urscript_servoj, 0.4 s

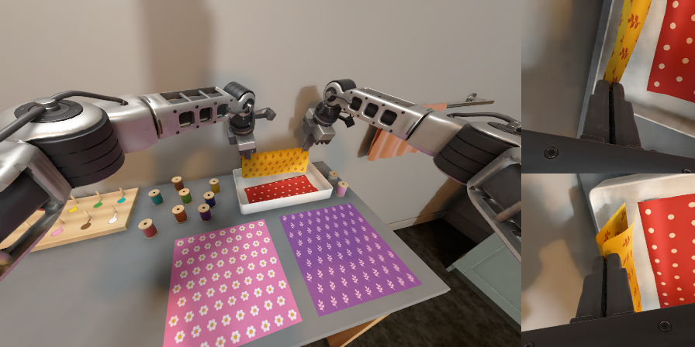R joints 89 35 -81 59 -95 74 -74, 649 -243 131, 35 17 -92, -92 -11 -37, 2. L joints 98 -3 -101 47 -91 70 -33, 627 -35 130, 38 -8 -92, -92 -10 -37, 2. Torso joints 337. Base. Camera 126 -12 424, 79 -11 -60, -14 -99 0
servoj([1.5540, 0.6056, -1.4080, 1.0286, -1.6530, 1.2928, -1.2933]) # right
rq_move(251) # right
servoj([1.7152, -0.0574, -1.7579, 0.8150, -1.5864, 1.2153, -0.5763]) # left
rq_move(251) # left
set_torso([0.337])
set_base([0.000, 0.000, 0.0000])

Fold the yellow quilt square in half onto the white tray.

servoj([1.5323, 0.6277, -1.4125, 1.0711, -1.6629, 1.2719, -1.2726]) # right
rq_move(254) # right
servoj([1.7065, -0.0438, -1.7689, 0.8587, -1.6004, 1.2008, -0.5417]) # left
rq_move(246) # left
set_base([0.000, 0.000, -0.0002])
